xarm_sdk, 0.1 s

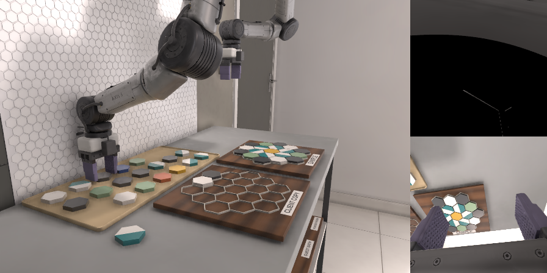R 230 -230 266, 0 0 -100, 0 -100 0, 94. L 369 325 24, 0 0 -100, -5 -100 0, 56. Base. Camera -243 872 309, 46 -86 -23, -88 -47 0
right.set_servo_cartesian([230.1, -230.4, 265.6, 180.0, 0.0, 0.0])
right.set_gripper_position(850)
left.set_servo_cartesian([369.2, 325.4, 24.4, 180.0, -0.1, -2.8])
left.set_gripper_position(506)
base.move(0.0, 0.0, 0.0)

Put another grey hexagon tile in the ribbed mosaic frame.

left.set_servo_cartesian([368.7, 325.7, 24.3, 180.0, -0.1, -2.8])
left.set_gripper_position(168)
base.move(0.0, 0.2, 0.0)
